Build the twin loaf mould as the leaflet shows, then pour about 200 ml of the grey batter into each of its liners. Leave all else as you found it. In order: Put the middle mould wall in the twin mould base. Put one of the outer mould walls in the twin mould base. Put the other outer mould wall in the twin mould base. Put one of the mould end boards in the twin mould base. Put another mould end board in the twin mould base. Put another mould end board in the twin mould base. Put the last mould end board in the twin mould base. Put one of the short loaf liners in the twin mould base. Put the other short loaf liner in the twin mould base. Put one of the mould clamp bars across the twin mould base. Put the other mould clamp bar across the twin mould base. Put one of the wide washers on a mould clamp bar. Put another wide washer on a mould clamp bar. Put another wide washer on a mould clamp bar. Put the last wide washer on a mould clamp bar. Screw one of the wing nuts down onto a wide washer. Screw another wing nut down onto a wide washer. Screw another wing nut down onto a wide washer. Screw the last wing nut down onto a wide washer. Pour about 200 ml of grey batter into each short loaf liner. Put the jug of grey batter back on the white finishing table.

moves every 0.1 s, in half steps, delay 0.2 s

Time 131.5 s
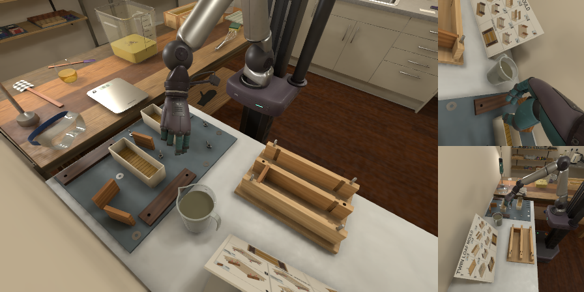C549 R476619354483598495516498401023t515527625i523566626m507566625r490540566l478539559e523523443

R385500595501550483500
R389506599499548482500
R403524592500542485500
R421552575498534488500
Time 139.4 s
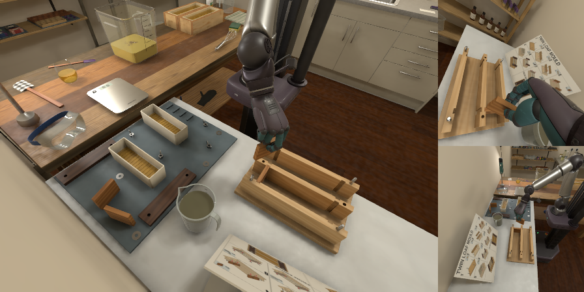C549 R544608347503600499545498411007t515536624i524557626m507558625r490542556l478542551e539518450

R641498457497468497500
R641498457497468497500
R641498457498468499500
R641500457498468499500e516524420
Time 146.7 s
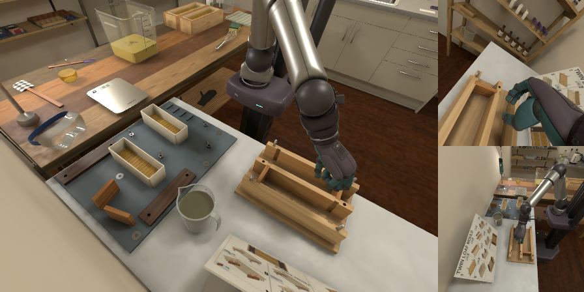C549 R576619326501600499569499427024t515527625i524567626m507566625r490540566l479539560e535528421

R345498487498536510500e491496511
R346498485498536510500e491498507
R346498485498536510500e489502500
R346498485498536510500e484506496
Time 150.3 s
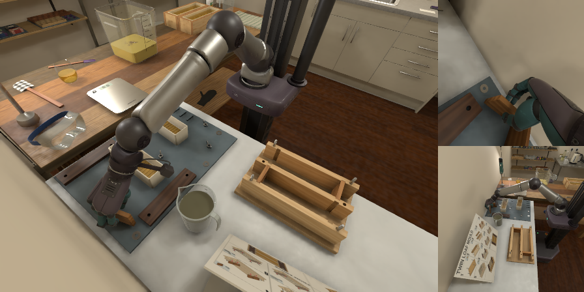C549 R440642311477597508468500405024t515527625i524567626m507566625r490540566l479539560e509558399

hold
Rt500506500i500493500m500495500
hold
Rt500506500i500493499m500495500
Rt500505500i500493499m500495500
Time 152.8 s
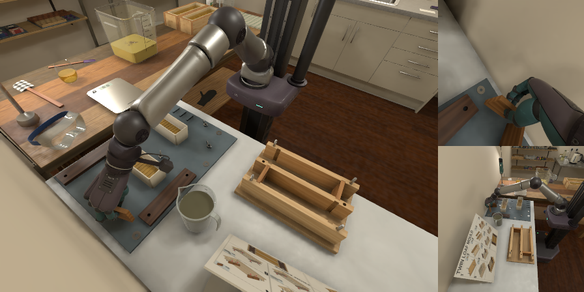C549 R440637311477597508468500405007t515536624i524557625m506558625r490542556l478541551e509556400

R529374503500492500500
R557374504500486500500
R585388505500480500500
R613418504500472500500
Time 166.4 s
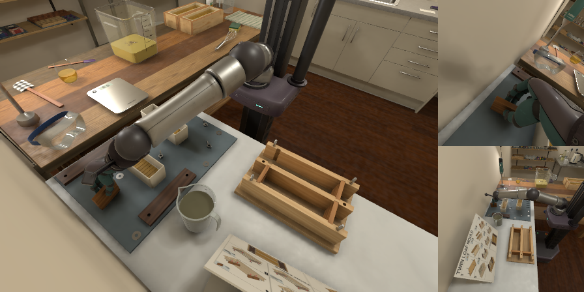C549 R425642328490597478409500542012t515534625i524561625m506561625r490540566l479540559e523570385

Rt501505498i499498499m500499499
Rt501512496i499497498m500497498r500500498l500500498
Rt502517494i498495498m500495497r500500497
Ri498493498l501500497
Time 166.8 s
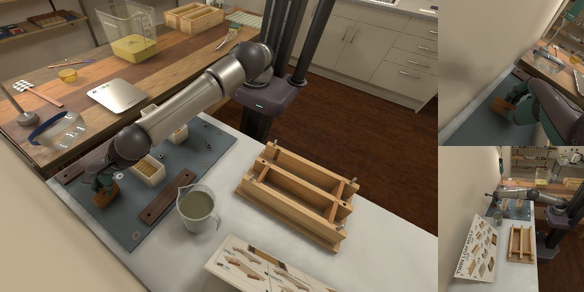C549 R425642328490597478409500542009t515535625i524559626m506559625r490540566l479540559e523570385

R500494504m499493497r500500497
R500486504i499492497r500500497l501501498
R499476502t501514495l500500498
R499468502r500500497l500500498
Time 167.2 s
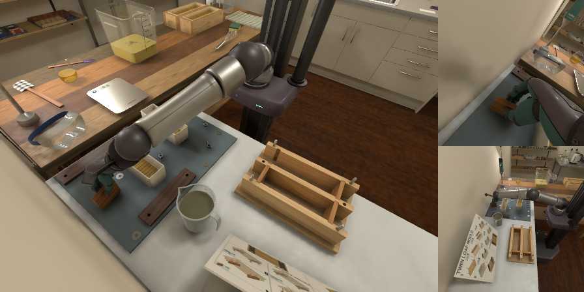C549 R425642328490597478409500542007t515537624i523560626m506559625r490540562l479540556e523570385

R499470502
Rr500501497l500501498
hold
hold
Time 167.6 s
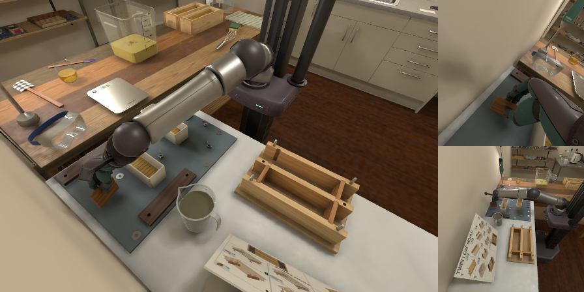C549 R425638328490597478409500542007t515537624i524559625m506559625r490540559l479540554e523568386

Rr500501498l500501498
hold
hold
R501464503r500502499
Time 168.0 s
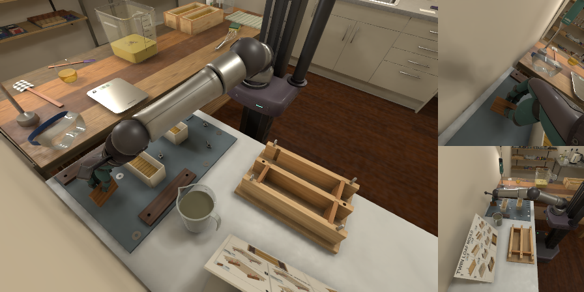C549 R425637328490597478409500542007t515537624i524559625m506559625r490542556l478542551e523568386

R501430503
R507390505499498502500
R518370508499496502500
R548370516500490500500
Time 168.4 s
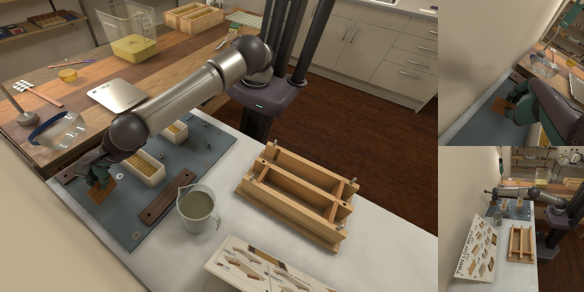C549 R426629328490597478409500542007t515537624i524559625m506559625r490543556l478542551e523565388

R577384523500484500500
R608418532500476500500
R630452537500472500500
R644478540500466500500
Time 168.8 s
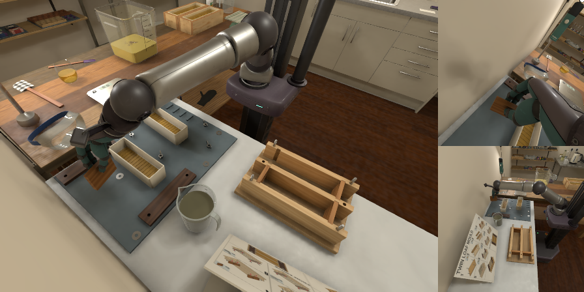C549 R433612330491597477407500537007t515537624i524559625m506559625r490543556l478542551e529555392

R648492540500458500500
R650498541500448500500
R649500543501438498500
R649502543501432498500
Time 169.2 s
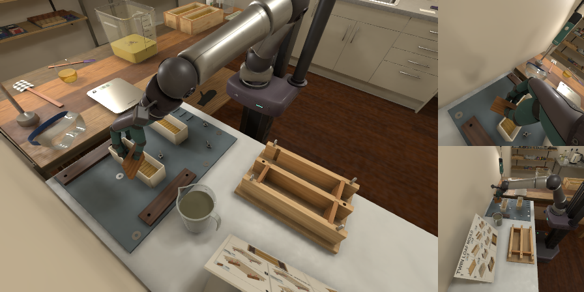C549 R455608335495597476402499518007t515537624i524559625m506559625r490543556l478542551e546539403

R647502542500426500500
R646500539500420500500
R639500536500416500500
R629498534500414500500
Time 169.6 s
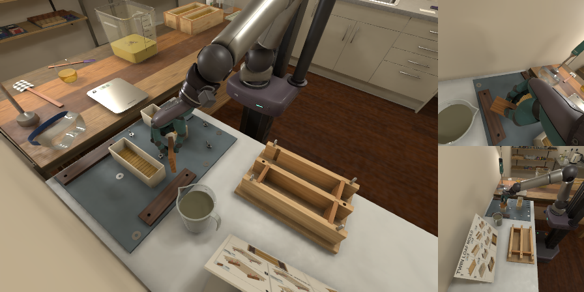C549 R481609342505597476403499476007t515537624i524559625m506559625r490543556l478542551e554523428

R619498532500414500500
R611496529499412502500
R608496528499412502500
R604494526497412501500
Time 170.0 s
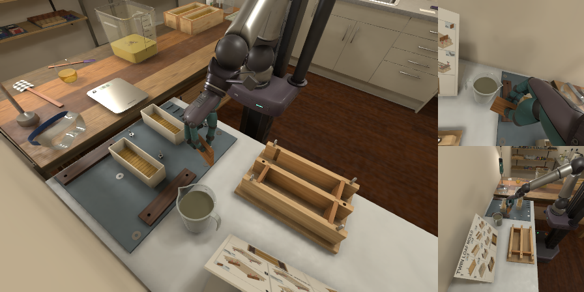C549 R501609347515597481424499435007t515537624i524559625m506559625r490543556l478542551e549518446

R602494525498412499500
R598496524498412499500
R595496522498412499500
R589496520496412498500
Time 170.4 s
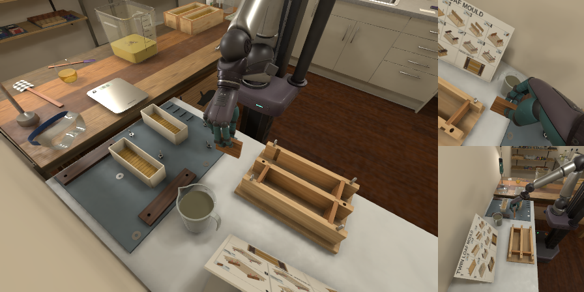C549 R518609351521597490462499408007t515537624i524559625m506559625r490543556l478542551e546517453

R584496518497412497500
R580496516497412497500
R579496518499412497500
R579496518499412497500t501513495m500492496
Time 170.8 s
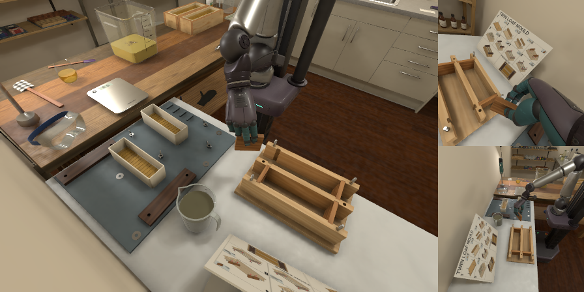C549 R532609354523597500508498400007t515537624i524559625m506559625r490543556l478542551e545517452

R579498518499412497500
R579500518499412497500
R575506518499416497500e490510446
R567526517499426497500
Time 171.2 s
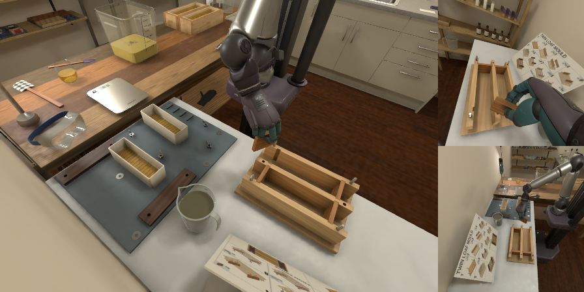C549 R543609357522597509548498412007t514537624i524559625m507559625r490543556l478542551e543518448

R552550515498442499500
R535566510498462499500
R520568508500478500500
R508550506
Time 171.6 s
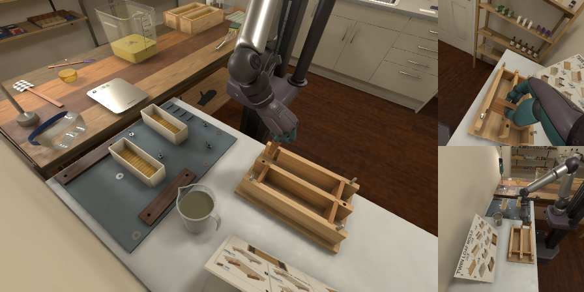C549 R553615359517597517579497439007t514536624i524559625m507559625r490543556l478542551e541520437

hold
hold
hold
hold
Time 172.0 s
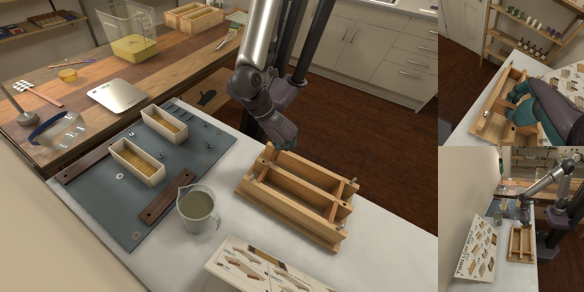C549 R554621359516597518582497442007t514536624i524559625m507559625r490543556l478542551e540522433

R499502502500502500500
R499504502
R499506502
R499508502500502500500
R498510504
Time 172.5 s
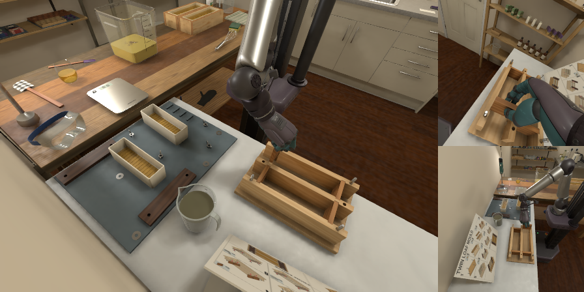C549 R554622359516597518581497442007t514536624i524559625m507559625r490543556l478542551e539522433

R498510504
R498510504
R500510504
hold
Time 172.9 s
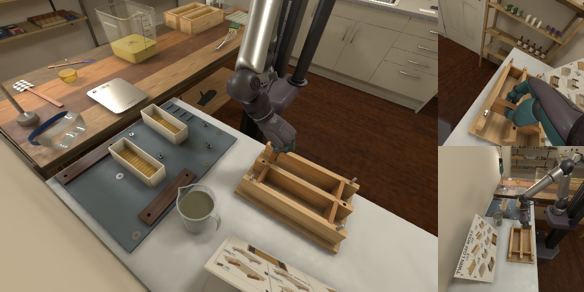C549 R554624359516597518581498441007t515536624i524559625m507559625r490543556l478542551e539522432

hold
R499500502
hold
hold
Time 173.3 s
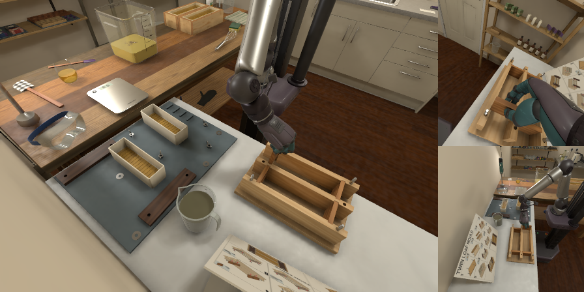C549 R554625359516597518581498441007t514536624i524559625m507559625r490543556l478542551e539522431

hold
R498516504
R498534504t502514496i499494498
R500550504
R500556504
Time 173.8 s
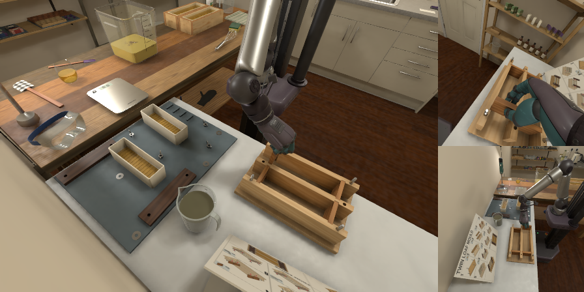C549 R554626359516597518581498441007t515536624i524559625m507559625r490543556l478542551e538523430

R498556504
R498550504
R499540502
R500530504
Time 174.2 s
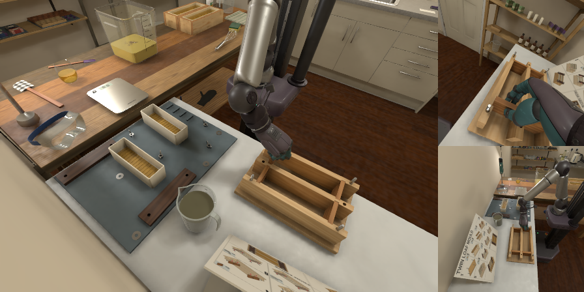C549 R554634359516597518581498441007t515536625i524559625m507559625r490543556l478542551e536525426

hold
hold
R499502502
hold
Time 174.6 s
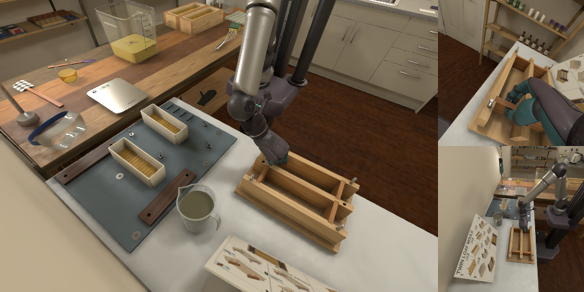C549 R554639359516597518581498441007t515537625i524559625m507559625r490543556l478542551e535527423

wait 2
Rt501507498i499497499m499496499
Rt499500500i499500500m500499500
Rt500498500i500502500m500502500
Rt500496500i500504500m500504500
Rt500494500i501506500m500506500r500499502l500499501
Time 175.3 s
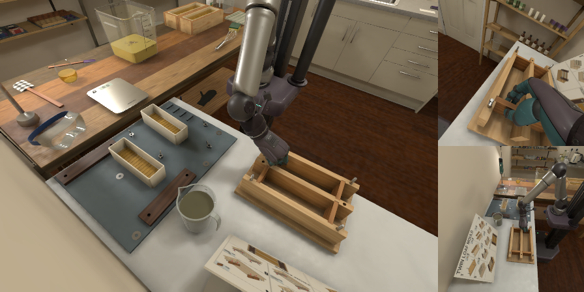C549 R554639359516597518581498441010t515535625i523560625m507560625r490543556l478542551e535527422

Ri500504500r500496504l501497503
R500498504i500501500m500501500r500499505l501498505
Rr500499503
Rr500501504l500500502
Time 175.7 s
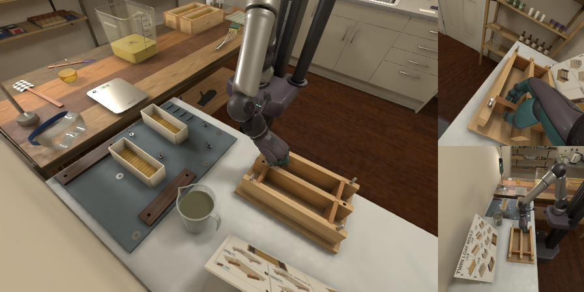C549 R554640359516597518581498441020t514529625i524565625m507565625r490541559l478539553e535527422

Rr500500504l500501503
hold
Rl500500502
Rr500499501l500500501
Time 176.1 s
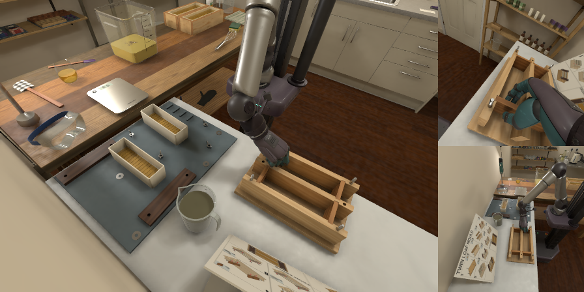C549 R554640359516597518581498441020t514529625i524564625m506564625r490541564l478540558e535527422

Rr500499501
Rr500499501l501500501
R499482502t501489499i500512500m500511500
R497454501t501477499i500523500m500523500
R486420503499506502500t500474500i500526500m500526500l500499501
R468394504499512502500
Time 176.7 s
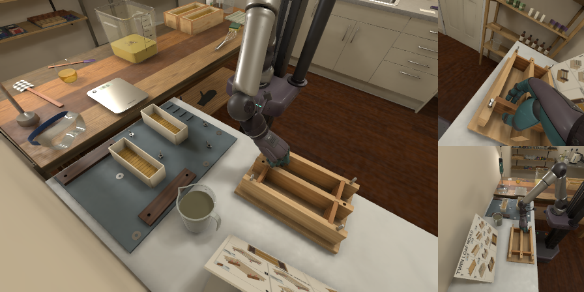C549 R554639359516597518581498441032t515523625i524571625m506571625r490540566l479540559e535527423

R439396505498524504500
R406416502498536506500
R380446502497548507500
R365472502497554507500
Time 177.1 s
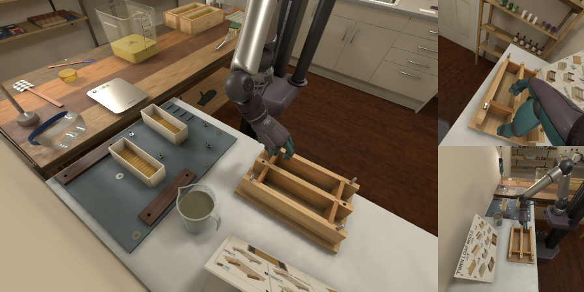C549 R547623359516597515574498433077t515501625i524593625m507593625r490540566l479539560e538521434

R358488503497558507500
R353494504494558508500e495498511
R351498505496558509500
R351498505496558509500
